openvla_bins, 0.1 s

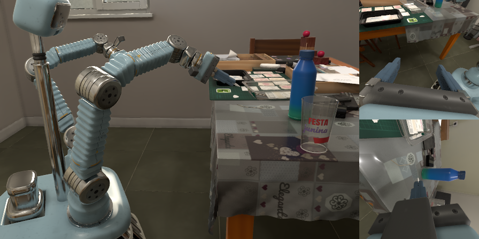R 176 -130 1065, 87 49 6, 47 -81 -36, 0. L -210 -232 1463, 77 61 -19, -50 40 -76, 94. Camera 345, -2 -94 -34

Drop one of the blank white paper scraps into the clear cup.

134 129 111 130 130 132 0 128 128 128 128 128 128 255
